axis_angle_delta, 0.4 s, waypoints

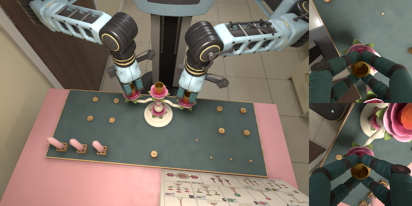R 452 -118 187, 0 0 -100, 83 55 0, 0, tips 19 -8 130, 19 8 129, -19 8 129, -19 -7 130. L 463 71 184, 0 0 -100, 94 -35 0, 0, tips 19 7 130, 19 -9 130, -19 -8 130, -19 8 130. Base. Camera 783 -6 696, -48 -5 -87, -9 100 -1

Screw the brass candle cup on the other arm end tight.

right position: 0.0 0.0 0.0; rotation: 0.00 0.00 -1.00 45.5; gripper: 0.0; thumb: 0.0 0.6 -0.2; index: 0.0 -1.0 -0.4; middle: 0.0 -1.0 -0.4; ring: 0.0 1.0 -0.4
left position: -0.1 -0.1 0.1; rotation: 0.00 0.01 -1.00 15.3; gripper: 0.9; thumb: 0.0 0.6 0.0; index: 0.0 -0.6 0.0; middle: 0.0 -0.6 0.0; ring: 0.0 0.6 0.0
base: 0.0 0.0 0.0
